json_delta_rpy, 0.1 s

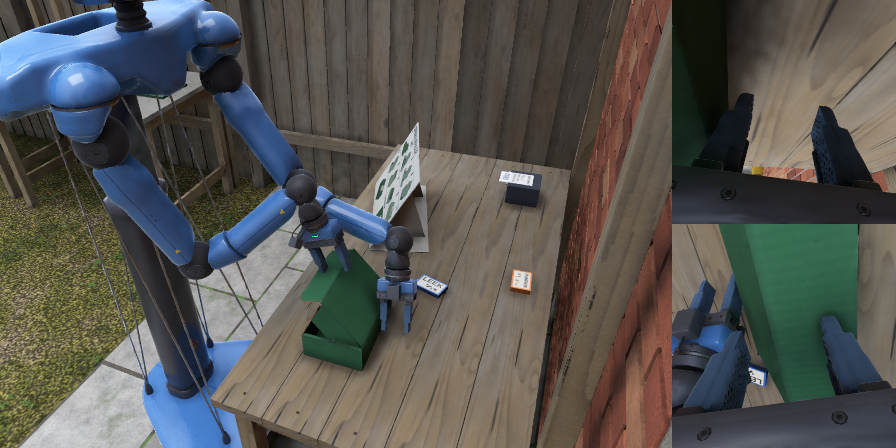R 492 23 203, 35 2 -94, -94 -5 -35, 60. L 660 22 51, 16 -49 -86, 99 12 11, 50. Base. Camera 968 -912 1057, -37 74 -57, 91 42 -4

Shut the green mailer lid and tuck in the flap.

{"right": {"position": {"x": -0.8, "y": -0.2, "z": -7.7}, "rotation": {"roll": 0.0, "pitch": 0.5, "yaw": 0.1}}, "left": {"position": {"x": -0.3, "y": 0.2, "z": 0.4}}}
